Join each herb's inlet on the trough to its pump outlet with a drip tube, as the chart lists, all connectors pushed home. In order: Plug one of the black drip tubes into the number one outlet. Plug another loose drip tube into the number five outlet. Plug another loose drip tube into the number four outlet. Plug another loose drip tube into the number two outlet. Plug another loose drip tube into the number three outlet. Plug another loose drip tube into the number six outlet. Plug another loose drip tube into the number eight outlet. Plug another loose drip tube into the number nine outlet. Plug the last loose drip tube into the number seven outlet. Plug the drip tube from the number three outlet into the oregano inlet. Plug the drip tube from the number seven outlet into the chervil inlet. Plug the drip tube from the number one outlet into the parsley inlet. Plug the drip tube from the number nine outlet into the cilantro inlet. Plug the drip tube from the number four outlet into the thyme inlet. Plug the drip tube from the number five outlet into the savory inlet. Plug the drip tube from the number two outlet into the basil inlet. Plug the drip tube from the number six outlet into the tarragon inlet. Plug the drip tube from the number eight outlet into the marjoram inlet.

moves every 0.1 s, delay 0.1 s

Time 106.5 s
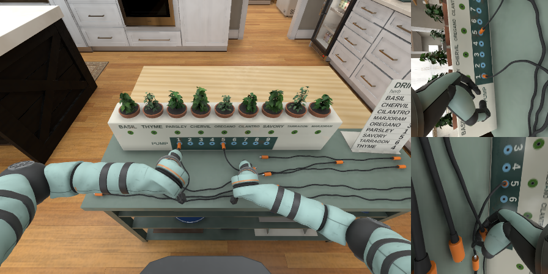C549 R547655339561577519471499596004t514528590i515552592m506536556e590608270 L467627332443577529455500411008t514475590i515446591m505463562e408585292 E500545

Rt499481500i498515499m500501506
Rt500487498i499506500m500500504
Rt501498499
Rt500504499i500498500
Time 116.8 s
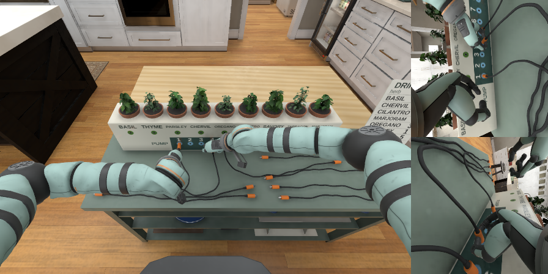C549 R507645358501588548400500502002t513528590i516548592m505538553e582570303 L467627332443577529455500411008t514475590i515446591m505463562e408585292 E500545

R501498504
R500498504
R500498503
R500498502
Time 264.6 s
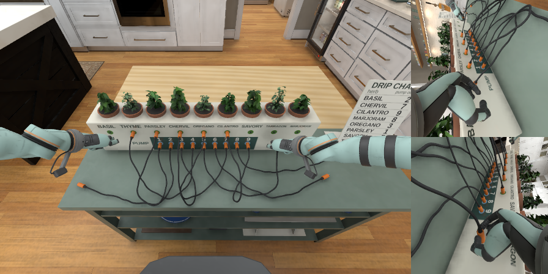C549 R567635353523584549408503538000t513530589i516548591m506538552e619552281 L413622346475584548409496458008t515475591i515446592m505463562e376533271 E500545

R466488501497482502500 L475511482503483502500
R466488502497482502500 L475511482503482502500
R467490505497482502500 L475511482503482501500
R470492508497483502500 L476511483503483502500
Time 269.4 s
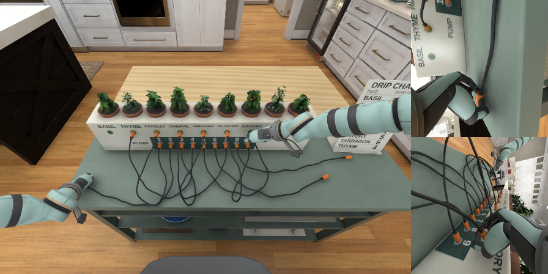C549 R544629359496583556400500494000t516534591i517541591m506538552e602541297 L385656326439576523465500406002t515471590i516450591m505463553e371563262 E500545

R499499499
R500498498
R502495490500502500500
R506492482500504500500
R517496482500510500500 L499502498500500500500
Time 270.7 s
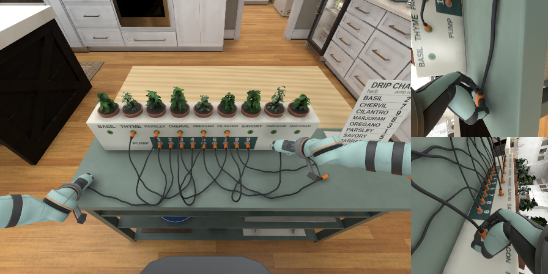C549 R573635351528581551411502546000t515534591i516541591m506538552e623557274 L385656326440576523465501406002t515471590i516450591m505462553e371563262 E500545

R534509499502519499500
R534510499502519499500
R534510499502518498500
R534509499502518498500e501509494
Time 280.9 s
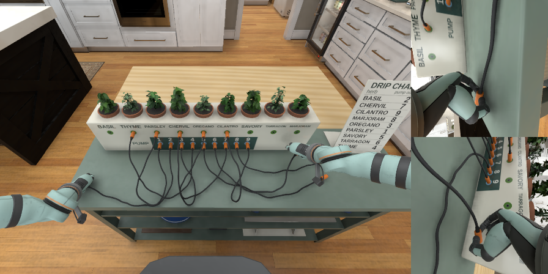C549 R584639352538581544421503562003t515528591i515549591m505537553e624561272 L385656326440576523465501406001t516470589i516450591m505462553e371563262 E500545

R461486500496483503500
R462486501496483503500
R461486501497482502500
R461486500497482502500
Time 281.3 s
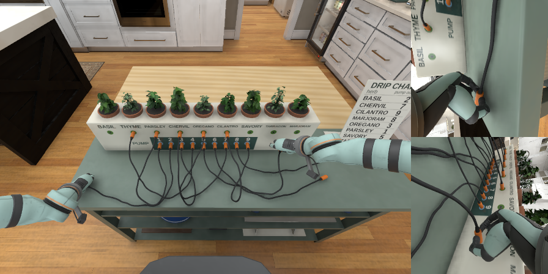C549 R567634353522585548408502539003t515528590i515549591m505537553e619553280 L385656326440576523465501406001t516470589i516450591m505462553e371563262 E500545

R461487500497482502500
R462487501496482502500
R463488504496483502500
R465489508497484502500
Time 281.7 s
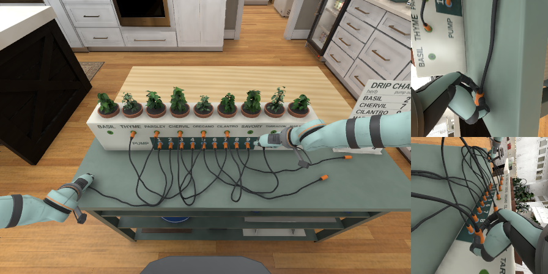C549 R552629354508587549401501515002t515529590i515549591m505537553e611543290 L385656326440576523465501406001t516470589i516450591m505462553e371563262 E500545

R477494511498488501500
R490499512498493500500
R497501507
R499500502
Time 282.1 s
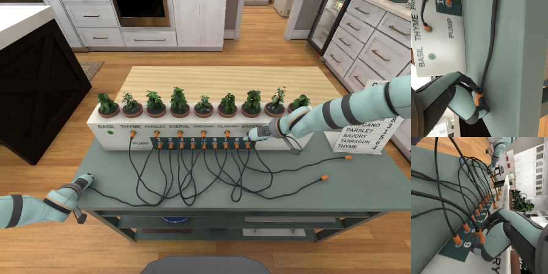C549 R544628358500588547400500500002t515529590i515549591m505537553e594533301 L385656326440576523465501406001t516470589i516450591m505462553e372563262 E500545

R499499499500500500500
R500498499
hold
Rt503517491
hold
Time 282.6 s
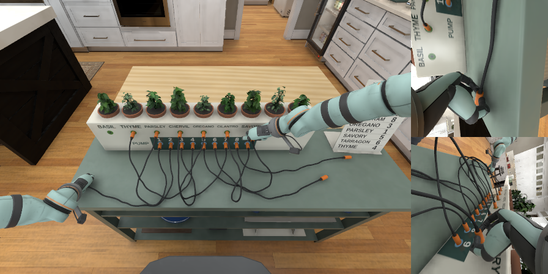C549 R543628359500589546400500500002t515529590i515549591m505537553e593533301 L385656326440576523465501406001t516470589i516450591m505462553e371563262 E500545

R499500502
R499500504
R499500504
R499499504
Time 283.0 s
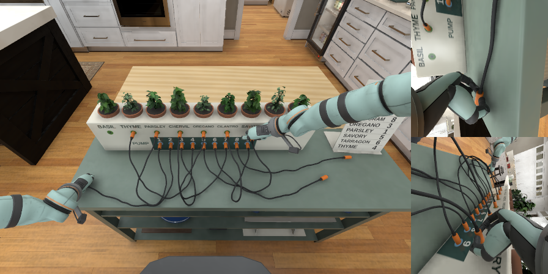C549 R543628360500589546400500500002t515529590i515549591m505537553e592533302 L385656326440576523465501406001t516470589i516450591m505462553e371563262 E500545

R500499504
R500498504501499500500 Lt502486493i503516491
R500498503501495500500e496502502
R501498503500492500500
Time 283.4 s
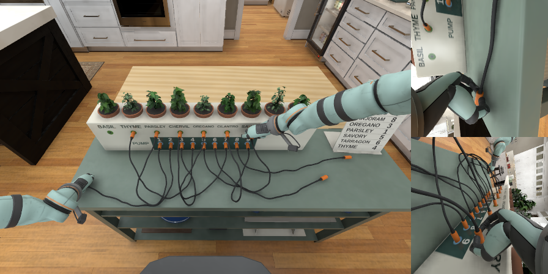C549 R543629362499588547400500498002t515529590i515549591m505537553e590534303 L385656326440576523465501406001t516470589i515450591m505462553e372563262 E500545

hold
R500499502500498499500
R500499501
R500499501500500500500
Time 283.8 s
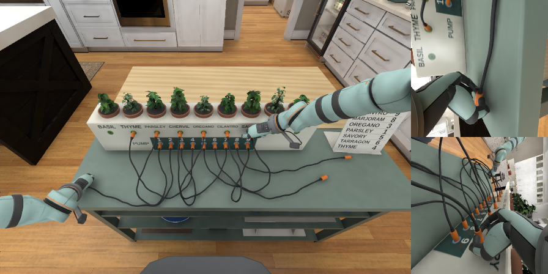C549 R543629363496588546400500491002t516529590i515549591m505537553e588534304 L385656326440576523465501406001t516470588i515450591m505462553e372563262 E500545

hold
R501498503500498500500e500504501
R501498505500496500500e500506501
R500498506500496500500
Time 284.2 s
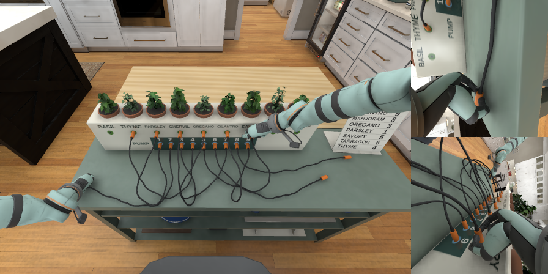C549 R543628363495589546401500489002t517529590i515549591m505537553e589534304 L385656326440576523465501406001t516470588i515450591m505462553e372563262 E500545

R500498506
R501499507501498500500
R501499507e499505501
Rt498516492e499503501
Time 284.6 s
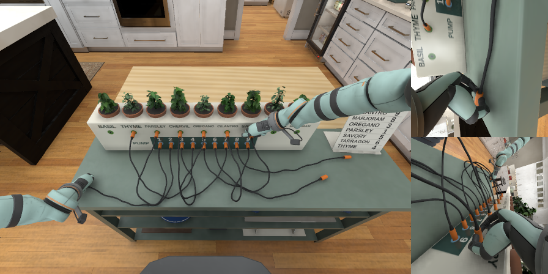C549 R543628365492588546401500485002t519529590i515549591m505537553e588536305 L385656327440576523465501406001t516470589i515450591m505462553e372563263 E500545

hold
hold
hold
R501499503 Lt501486494
R501499504e501504500
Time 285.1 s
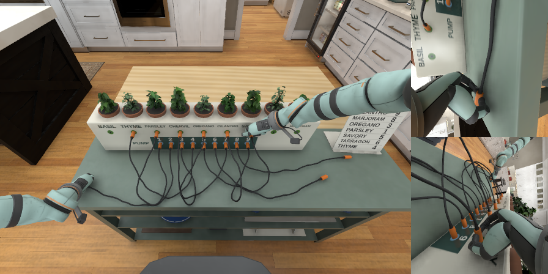C549 R543628365492588546401500485002t518529590i515549591m505537553e588536305 L385656327440576523465501406001t516470589i515450591m505462553e372563262 E500545

Re502503499
R502498505
hold
hold
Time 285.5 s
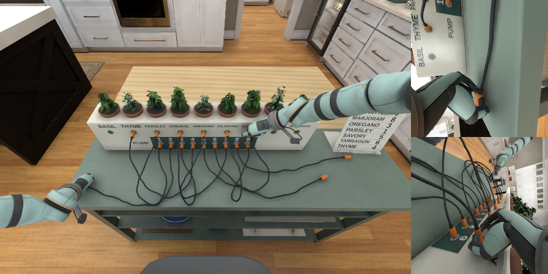C549 R543628365492588546401500484001t518529590i515549591m505537553e589537305 L385656327440576523465501406001t516470589i515450591m505462553e372563263 E500545

hold
R501498503t498508496i502490495 L500492500499502500500
R501498501t500500501i500499500 L501482502499505500500
Rt500499500i500501500 L505477506499511499500t501487494i503514491m500500499
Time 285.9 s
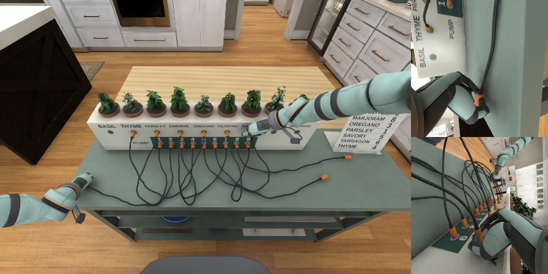C549 R544628365493588547401500485002t518529590i515549591m505537553e589536304 L386653327441577524462500408001t516471589i515451591m505462553e371560261 E500545

R502497500t500499500i500502500 L509477509498516498500t501492496i502510494
R501489495500501500500t500498500i500502500 L510480512497518498500
R502479490500504500500t500500499i500499500 L512481514497519498500t501490495i503512493
R507472483501509499500t499498500i500502500m500500502 L513482514497519498500t501487494i503513492
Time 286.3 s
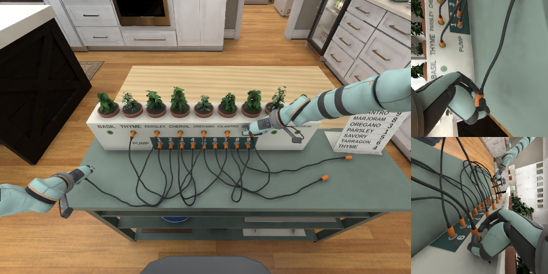C549 R544624363494588547401500488005t519527590i515552592m505537553e592531301 L390645332451579535439498421002t516471590i515451591m505462552e370552259 E500545

R513471479502514499500t497498500m500500505 L513484514497518498500t501485492i503514490
R524483479503516499500 L513484515497518498500i503515490
R533499481503517499500t497499500m500500505 L514484516497518497500t502483491i504517489
R537510484502517499500i499501500m500500504 L514485517497518497500
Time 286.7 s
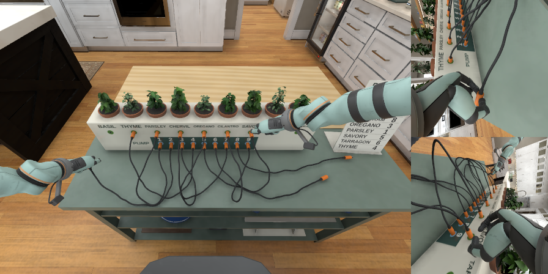C549 R552616356506586550400502508008t516525590i515554592m505537558e602525294 L396639338462582543422496438001t515471589i516451591m505462552e371548261 E500545

R537515486502516499500t499499500m500499504 L514486517497518498500
R537517487503516499500 L514485517497519498500
R537516487503517499500 L514485516497518498500
R538516486503517498500e522526472 L513486516497518498500t501485493i503515491e507503515
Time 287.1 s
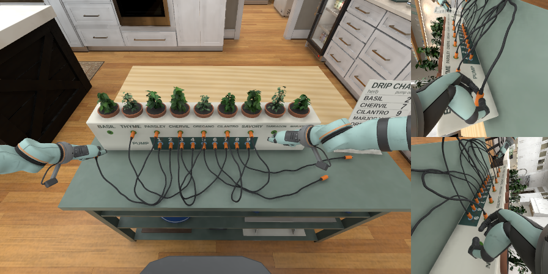C549 R570624349522584549407503536008t515525590i514554592m505536562e621540277 L402633347479585548406497465001t515471589i515451591m505462552e373544268 E500545

R537516486503517498500e517522475 L513487517497518497500t501486493i503514491e508507516
R536516487504516499500e514521477 L511490518497518497500t501485493i503515491
R536517487504516499500 L509492520497517498500t502484492i503517489
R536516487503517499500 L506496518498513499500
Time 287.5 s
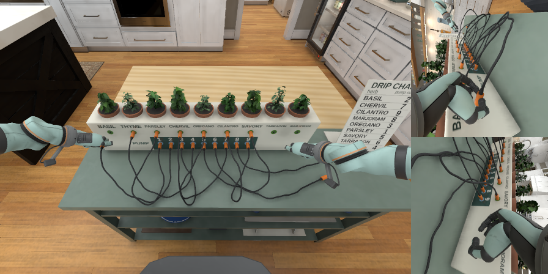C549 R587632343536581546419503558008t515524590i514554592m505536562e628548267 L408628356496588547400499492001t515471590i516451591m505462552e378547276 E500545

R537516487503517498500 L503500513499507499500t502484491
R537516486503517498500 L501501506500503499500
R536516486503517499500 L500499501t502487494i502513491
R535517486503517498500 Lt501492497i501509495
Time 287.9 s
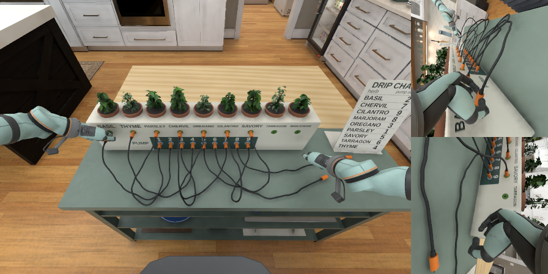C549 R604639337548579538437501578008t515524590i514554592m505536562e631554259 L409629359500588547400500499001t515471590i516451591m505462552e380550280 E500545

R533518487503516498500 Lt501493498
R523516491503512499500 Li501508495
R512513495502507499500
R505507497
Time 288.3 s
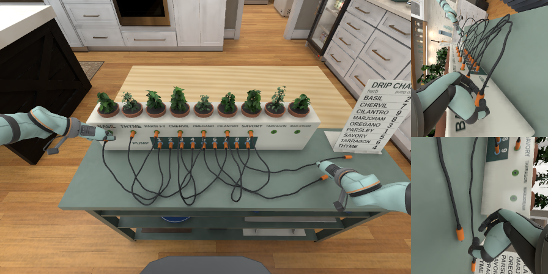C549 R615647334556577531452499588008t515524590i514554592m505536562e631560256 L409629360500588547400500499002t515472591i515451591m505462552e380550280 E500545

hold
hold
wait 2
R499505500500504500500 L502497500
R498511500500507500500e495511509 L503496502
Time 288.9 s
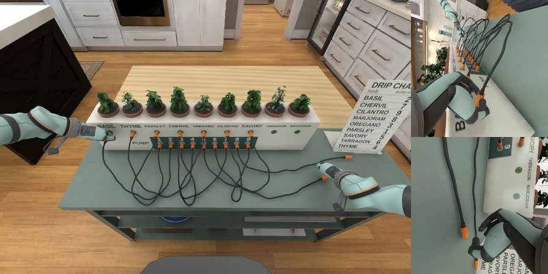C549 R615648333557576531453499588008t515524590i514554592m505536562e631562257 L409629360500588547400500499002t515472591i515451591m505462552e381550280 E500545

R497514499500506500500 L502496504
R498515499500505500500 L500497504
R499512499500503500500 L500498503
R500508498t500502500i501497500 L501498503500501500500
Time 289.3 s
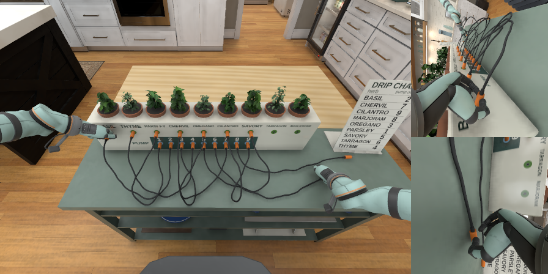C549 R614654333559577526461499592008t515524590i514554592m505536562e629566259 L409628361500588547400500499002t515472591i515451591m505462552e381550281 E500545

Rt500505500i501495500 L500498503501505500500t501491495i502509495
R500501499 L499499503502509500500
Ri500495500 L499500502501507500500t500489494i502510494
Rt500500499i500497498 Lt500487494i502512493
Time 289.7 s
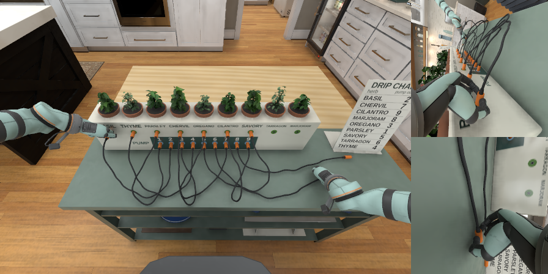C549 R614656334559576526461499592004t515528590i515552592m505536562e629568260 L409628363504588548400500508002t516472590i516451591m505462552e384552284 E500545

Rt501507496i502491495m500500498 L501499501t500486493i502514492
Rt502513492i503486491m500500497 Lt501485492i503515491
Rt502515492i503485491 Lt501483491i503516490
Rt502516492i503484491m500500497
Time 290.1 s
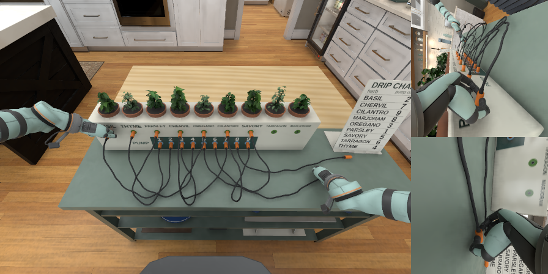C549 R614656334559576526461499592002t515529589i516551591m505536560e628568260 L409628363504588548400500509001t516471590i516451591m505462552e384553284 E500545

Rm500500497 L500499502500501501500
Rt502516491i503483490 L500499503500503501500
Rm500500497 L501499505500503500500
L501499506500503500500
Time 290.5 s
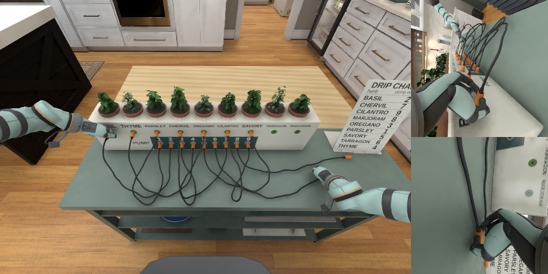C549 R614656334559576526461499592002t515529590i515551591m505536557e628568260 L409628364505588547401500511001t516471590i516451591m505462552e385553286 E500545

L501498506
Rm500501498 L501498506500502500500
L501499506
hold
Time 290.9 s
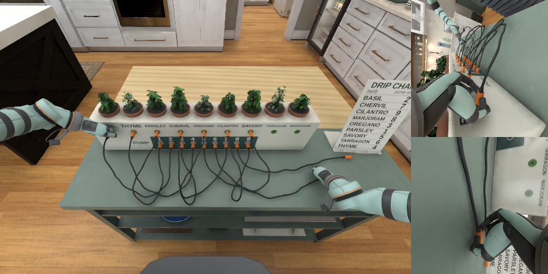C549 R614656334559576526461499592002t515529590i515550591m505537554e628568261 L409628365507588547401500515001t517470589i516451591m505462552e387555288 E500545

hold
hold
R499491500499499500500 L501498501t499489495i502512493
R496482501499496500500 L501498499t500497499i501504499
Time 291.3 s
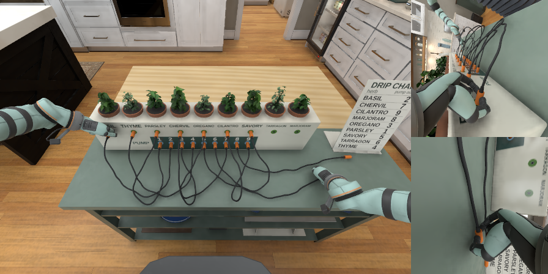C549 R614655334559577525461499592002t515529590i515550591m505537553e629567260 L409629365507588547401500515001t517470589i516451591m505462552e387555287 E500545

R490476504498489501500t502515492i503484491m500501499 Lt500501500i501500500
R483476507497484502500t502513494i502487493 L500497499t500501500i501499500
R477479509497482502500t502511495i502488494 L500492494500498500500t500501500i500498500
R475483509497482502500t502513493i502487492 L500487488501496500500t500499499i500501499
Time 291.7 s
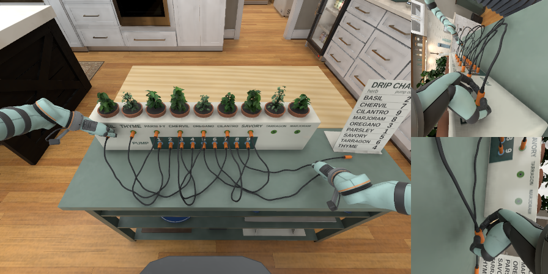C549 R608646336553578533445502584002t515529590i516549592m505538553e630559260 L409628364507588547401500514004t518473590i516449592m505462552e385553285 E500545

R474484510497482502500t502514492i501485491 L500487485502491501500t499501499i499499499
R474485510497482502500t503516491i502484489 L500489485502486502500i499497500m500501503
R473485510497482503500i502483489 L500490486502483501500t498502501m500501505
R473485511497482503500 L500490486502483501500t498502501
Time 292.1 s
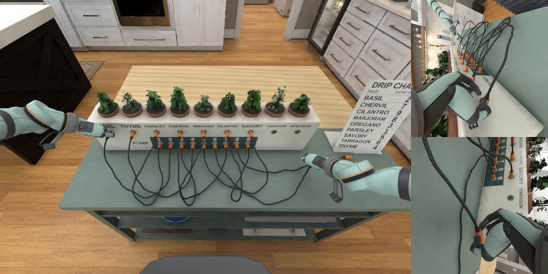C549 R596640341540581542425504566002t514529590i515549592m505538552e629553264 L409623359497587550400498498005t517474589i515447591m505463554e378545276 E500545

R473486511497482502500t503517490 L500491486503484501500m500500505
R473486511497482502500 L500493486503483501500m500500505
R474486511497482502500 L500494485502483501500m500500505
R474486511497482502500 L501493485503484501500
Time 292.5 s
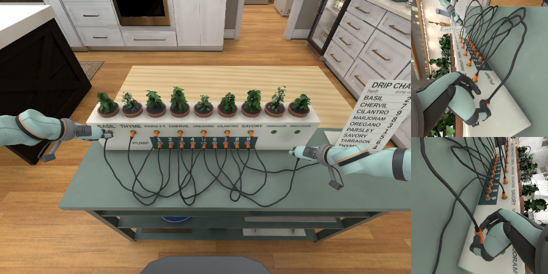C549 R584634346525584548409503542002t515529590i516549592m505538552e624546274 L409620353482584551404497472007t515475590i515446592m505464560e375536270 E500545

R474486511497482502500t502515492i503485491 L501493485503483501500
R474486512497483502500t502517490i503484489 L500493485503483501500
R476488515497483502500t502515492i503485491e475487527 L500494485502483502500i499500500e508480504
R478491517497483502500t502513493i503486492e476495525 L499495485502483502500
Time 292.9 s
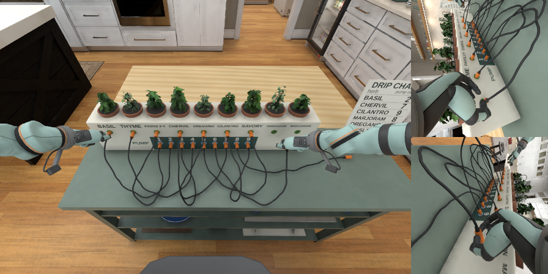C549 R572629352509587549401501516002t515529590i515549592m505538552e615537285 L408618347469582548415498448007t515475590i515446592m505464562e379525271 E500545

R486496515497488501500t502511495i502489494 L499496485502483502500
R494500513498493501500t502513493i503487492 L500496485503483502500t499500500e500501500
R498500508t502512494i503488493 L500495485503483502500e497505498
Rt501509496i502490495 L500496484502483502500e497507499
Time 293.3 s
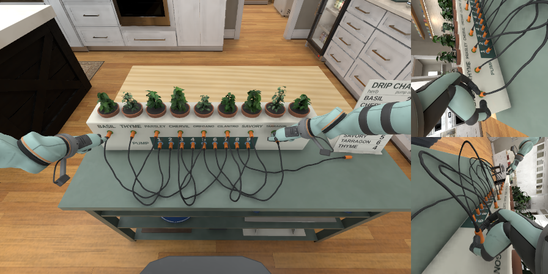C549 R566629359500589546400500500002t515529590i515549592m505538552e608538291 L408616340455579541431498428008t515475590i515446592m505464562e378524270 E500545

Rt501508496i502491495 L501497483502483502500e497509500
Rt501507497i502492496 L500498484503484502500e498512502
R500498499 L500501489503488501500e500511505
L500504494501493501500e500508506
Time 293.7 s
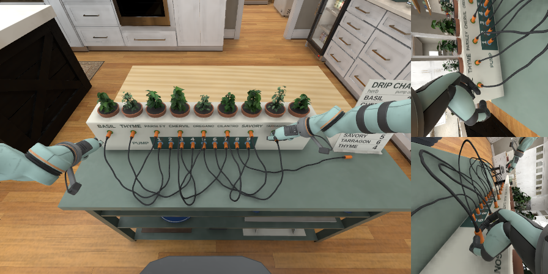C549 R566628359500588547400500500003t515528590i516549592m505538552e608538291 L407615333444577531451500413007t514475590i515446592m505464562e377528270 E500545

hold
L500500499501499500500
hold
L501498499500500500500
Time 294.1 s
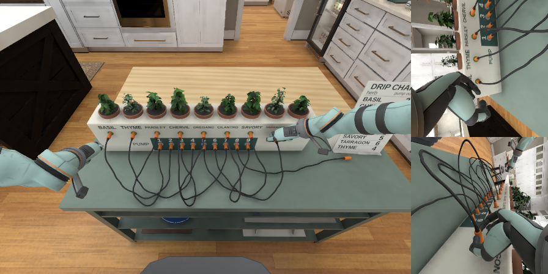C549 R566629359500588547400500500003t515528590i516549592m505538552e608539292 L407618333442576529455500411007t514475590i515446592m505464562e377531271 E500545

hold
hold
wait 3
R501499498
hold
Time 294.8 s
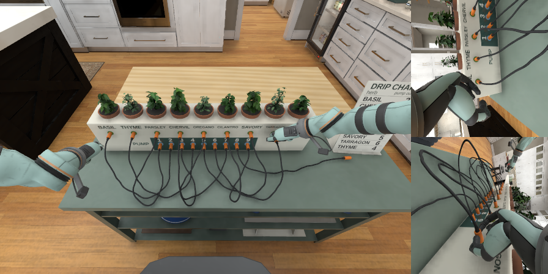C549 R566629359500588547400500500003t515528590i516549592m505538552e608539292 L407618333442576529455500411007t514475590i515446592m505464562e377531271 E500545

R501498499
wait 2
R499497501
R499496502
R499497503
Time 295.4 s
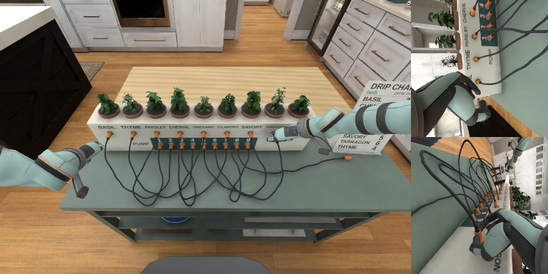C549 R566629360500588547400500500003t515528590i516549592m505538552e608539292 L407618333442576529455500411007t514475590i515446592m505464562e377531271 E500545

R500498504
R500498504
R500498503501499500500
R500499503502496500500
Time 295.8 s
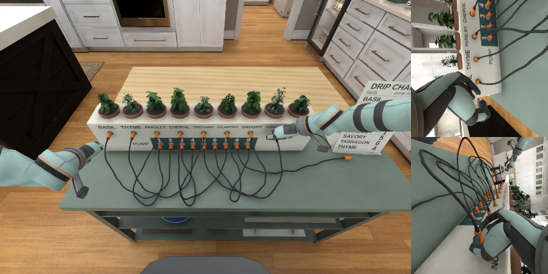C549 R566629362500588547400500500003t515528590i516549592m505538552e607539293 L407618333442576529455500411007t514475590i515446592m505464562e377531271 E500545

R501500502504493500500t502509496i501491494
R501500502503495500500t501511495i501489493
R500499501501498500500t501512494i501488492
R500499501t501514493i502486492
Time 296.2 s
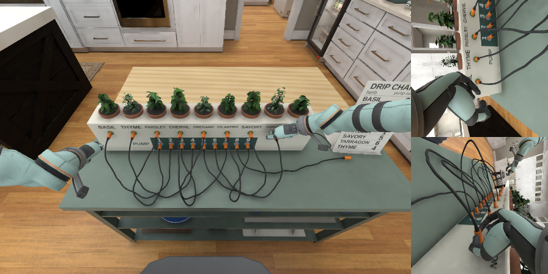C549 R566629363496587550400500493003t516528590i515549592m505538552e607541293 L407618333442576529455500411007t514475590i515446592m505464562e377531272 E500545

Rt501516492i502485490
Rt502518490i501484489
hold
R500498501t502517491
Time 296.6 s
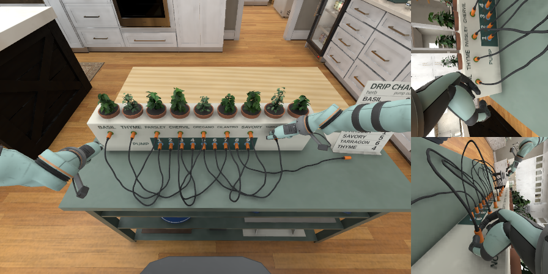C549 R566629363496587550400500492002t516529590i516549591m505538552e607541293 L407618333442576529455500411007t514475590i515446592m505464562e377531272 E500545

R500498502500499500500
R500498503500497500500
R501498504501496500500
R501498505501496500500
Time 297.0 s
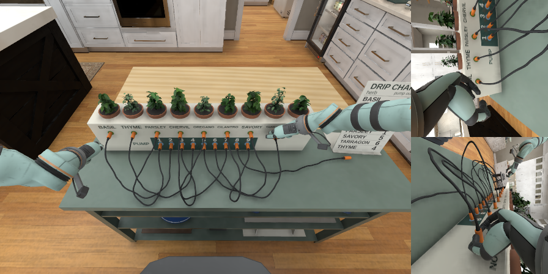C549 R566629363495587550401500489002t518529590i515549591m505538552e606542294 L407618333442576529455500411007t514475590i515446592m505464562e377531272 E500545

R501498506500497500500
R501499507500498500500 L500499500
R501499508
Rt497515492
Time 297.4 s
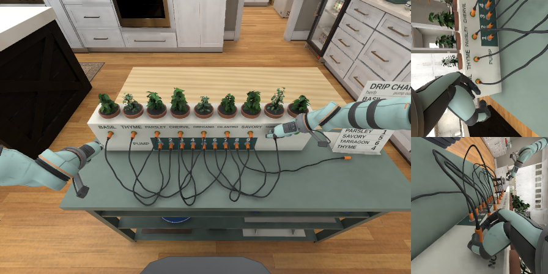C549 R565629365492587549401500485001t520530589i515549591m505538552e605543296 L407618333442576529455500411007t514475590i515446592m505464562e377531273 E500545

hold
hold
R502498503500504499500
R502498500500507499500
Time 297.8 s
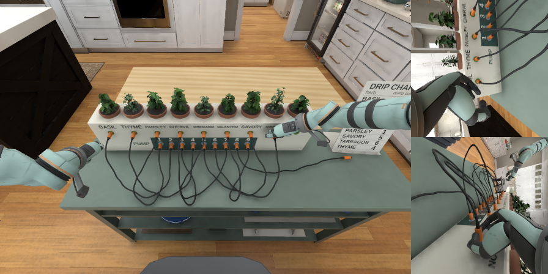C549 R565629365493587550401500486001t520530589i515549591m505538552e605543296 L407618334442576529455500411007t514475590i515446592m505464562e377531273 E500545

R503499500500507500500
R505500500500505500500
R504499501500501500500t499515491
R503499502500498500500
